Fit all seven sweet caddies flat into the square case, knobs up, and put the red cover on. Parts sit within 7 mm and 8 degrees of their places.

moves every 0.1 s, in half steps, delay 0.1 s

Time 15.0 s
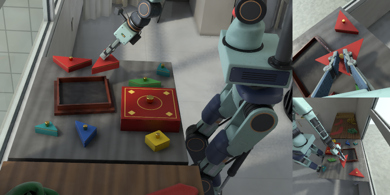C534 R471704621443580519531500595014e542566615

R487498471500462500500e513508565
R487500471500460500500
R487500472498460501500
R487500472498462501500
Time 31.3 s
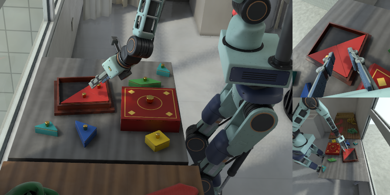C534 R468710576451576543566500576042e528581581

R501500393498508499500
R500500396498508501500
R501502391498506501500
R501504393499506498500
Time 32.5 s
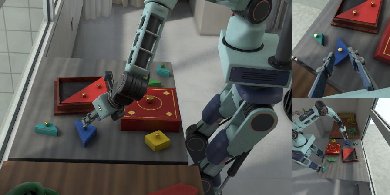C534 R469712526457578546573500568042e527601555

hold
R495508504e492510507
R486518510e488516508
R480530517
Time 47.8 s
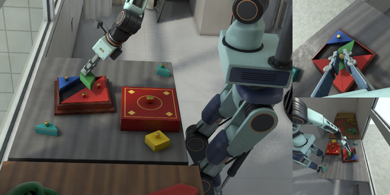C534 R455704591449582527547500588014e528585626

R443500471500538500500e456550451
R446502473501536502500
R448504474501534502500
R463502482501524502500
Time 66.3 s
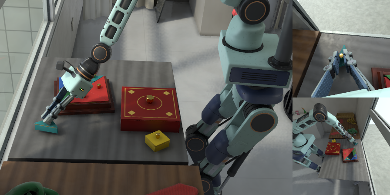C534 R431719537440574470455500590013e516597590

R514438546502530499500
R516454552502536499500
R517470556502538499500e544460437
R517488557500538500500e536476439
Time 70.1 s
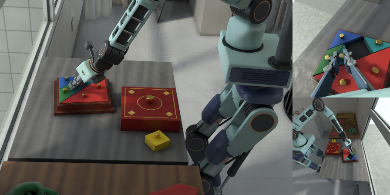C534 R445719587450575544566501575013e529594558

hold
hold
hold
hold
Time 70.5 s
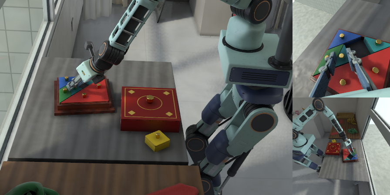C534 R445719587450575544566501575032e529594558

hold
R500496500
R500488500
R505474496500498500500
R517460488500496500500
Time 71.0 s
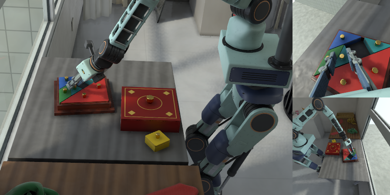C534 R446717587450575544566501575032e529593559

R536456474500492500509
R559468459499488498500
R574484448499486496500
R579494443499486496500e556470464
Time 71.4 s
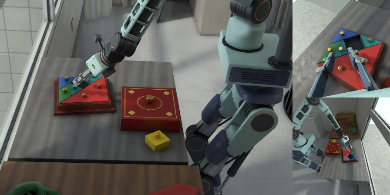C534 R458709579447576538559501581042e540581556

R579500443499484498500e556476464
R581502442499484498500e552476472
R581500444499484496500e548476479
R581500442499484496500
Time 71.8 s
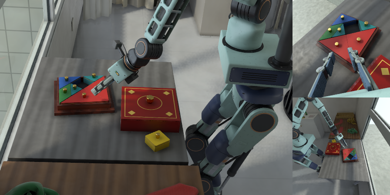C534 R473709568444576532550501586042e549577550

R581502442499484496500
R579502445499486496500
R581502444499486496500
R581500442499484496500
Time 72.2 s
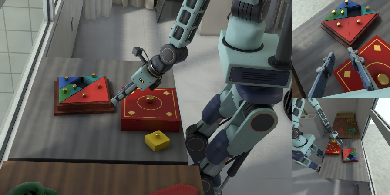C534 R492709555443578524539500592042e559572547

R579500443499484496500
R579502445498484494500
R581502444498484494500e545490491
R583502442499484496500
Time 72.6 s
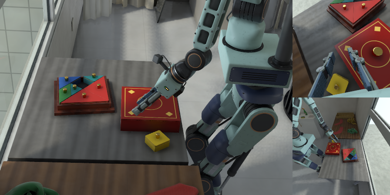C534 R509709542442580516528500596042e568569545

R581506442501484498500
R577510445501484496500
R565510453499486496500
R545508468499490498500
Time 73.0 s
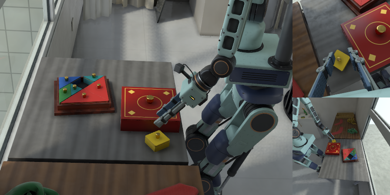C534 R527711530443581509516500599042e577568542

R523504485
hold
R500500500499500498500
hold
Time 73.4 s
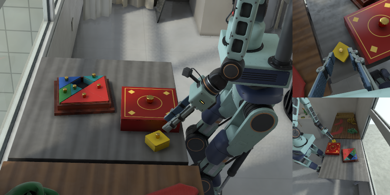C534 R532711527443582507513500599042e580569541

hold
R494510500
R485522500
R479532498
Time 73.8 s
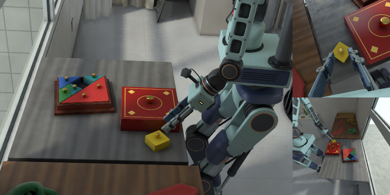C534 R531713527443582507513500599042e580569540

R474538497
R477536499
R481528499e458524494
R488518502e446514508
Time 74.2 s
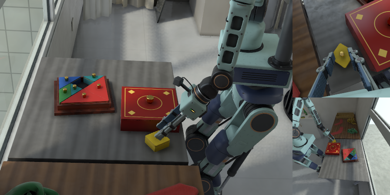C534 R525721527443582508513500599042e573577535

R490512501e455512509
R496506499e473506508
R498504499e485504505
hold
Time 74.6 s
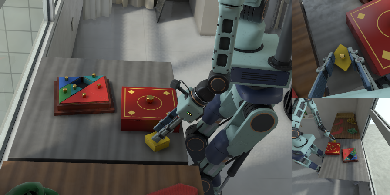C534 R524723527443582507513500599042e566579536

hold
hold
R500500500500500500460
R500500500500500500460
R500500500500500500460
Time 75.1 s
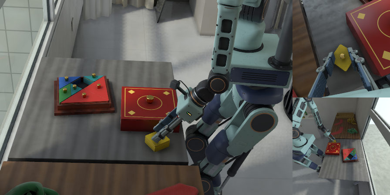C534 R524723527443582507513500599041e565579537

hold
hold
hold
hold
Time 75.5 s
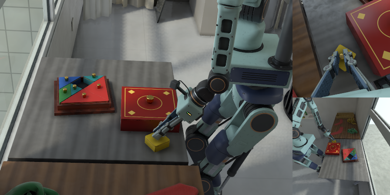C534 R524723527443582507513500599014e565579537

hold
hold
hold
R500490500
R500478500
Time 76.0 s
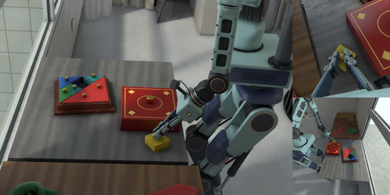C534 R524723527443582507513500599014e565579537

R501460502
R499442502
R491434511
R478436523500498500500
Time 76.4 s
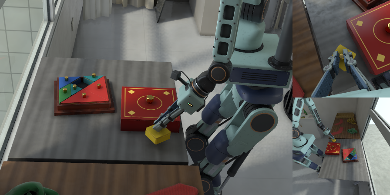C534 R523711528443582507513500599014e569569546

R453452545500494500500
R434472566500490500500
R425488577500490500500
R424496579501490502500
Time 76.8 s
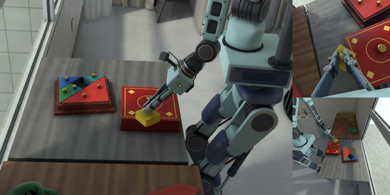C534 R512704539443582504507500600014e567563555

R426500579501490502500e439498562
R424500579500488500500e425500585
R422500580500488500500e428502601
R423500578500488500500e438506606
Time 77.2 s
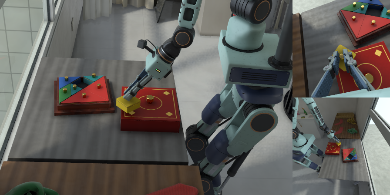C534 R495704556443582499499500600014e555562570

R422498580501490502500e448510612
R422496580501490502500e459512615
R422498580498490501500e468516614
R424498579498490501500e478518599
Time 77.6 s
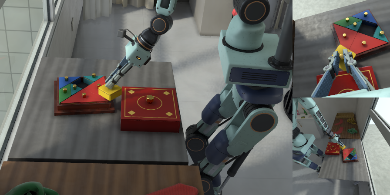C534 R478704573443582495491500600014e543564593

R424500579501488502500e483520582
R422500580501488502500
R426504579500490500500
R431504575500492500500
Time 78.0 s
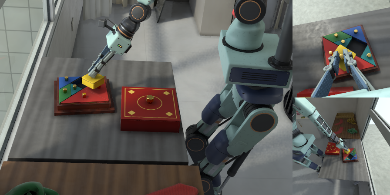C534 R461704591444582490482500598014e538568613

R448502555499494502500
R468500533499496502500
R487500512
hold
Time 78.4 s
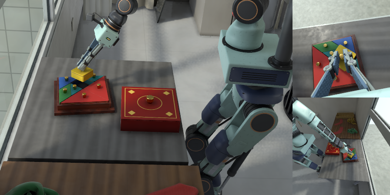C534 R451705602444582487477500597014e536574625

hold
hold
R502504501
R502512501502502499500
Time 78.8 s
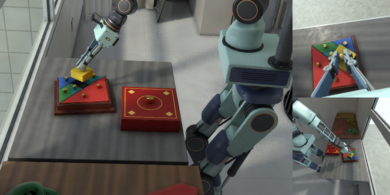C534 R451705601444582487478500597014e536574625

R502518501
R502522499
R500522500
R500522500
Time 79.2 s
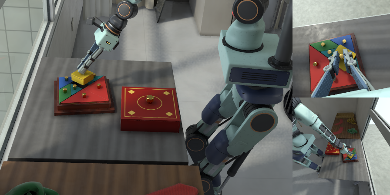C534 R451709602444582488478499598014e534576625

R500526500
R500528500
R500528500
R502526499
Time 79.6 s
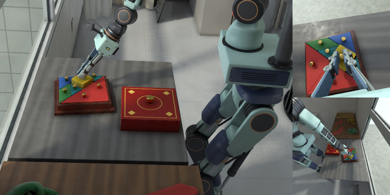C534 R451715602444582488478500598014e531581627

R501518502
R501512502
hold
hold
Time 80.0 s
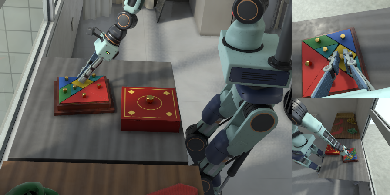C534 R451719602444582488478500598014e529584628

R500502500500500500519
hold
hold
hold
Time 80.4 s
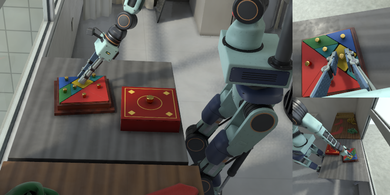C534 R451719602444582488478500598029e528585628

R500498500
R500490500
R501480498
R513464494500504500500
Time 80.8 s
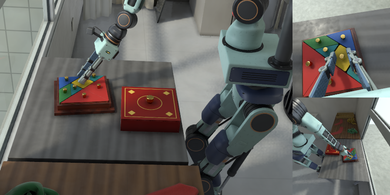C534 R451718602444582488478500598033e529584628

R527450486500510500525e527446452
R548442473500520500500e538430424
R569444460500528500500
R582458454502532499500
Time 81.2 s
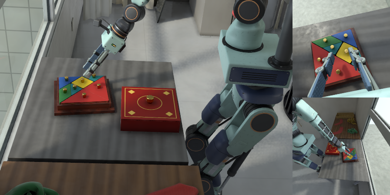C534 R459707597443582494489500599051e535573619

R586476453501534498500
R585490456499534498500
R587498455500534500500
R587502455502534499500
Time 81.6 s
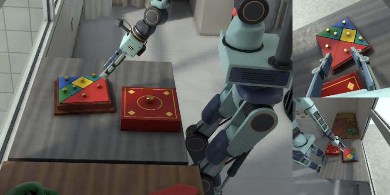C534 R480702586443582509517501598058e545562596

R588502453501534498500
R587502455501534498500
R587502455502532499500
R587504455500532500500
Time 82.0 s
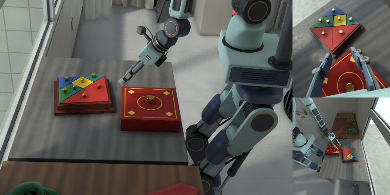C534 R497702577447582522539500592058e549561585

R587506455499532498500
R584508454499532498500
R578510455500530500500
R559510466500524500500
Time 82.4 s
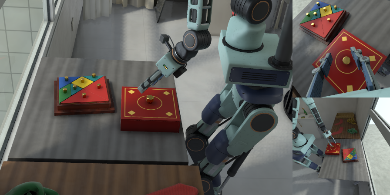C534 R516703567454582534560501580058e551562574

R534506481501514498500
R515502493499506498500
hold
hold
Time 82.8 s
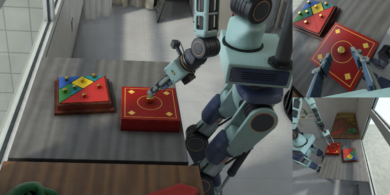C534 R523704563457582538567500574058e551564568

hold
hold
R494512502
R488522508
R483532512502502499500
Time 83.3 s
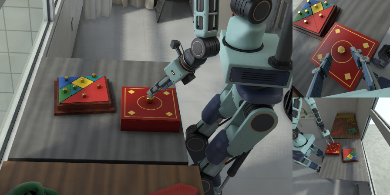C534 R522705564457582538567500574058e550565568

R479538515
R481536514e496520468
R487530512e542506433
R492518507e562502423
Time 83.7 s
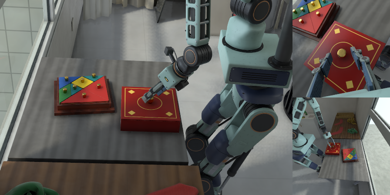C534 R518713567458582540568499573058e546571563

R493510504e553502440
R495506504e537504462
R496504501e522504477
Re511502488
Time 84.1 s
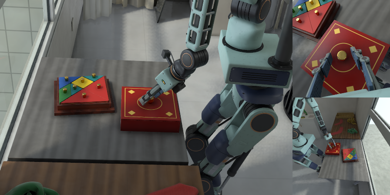C534 R516716568458582539568500574058e558572549

hold
hold
R500500500500500500460
R500500500500500500460
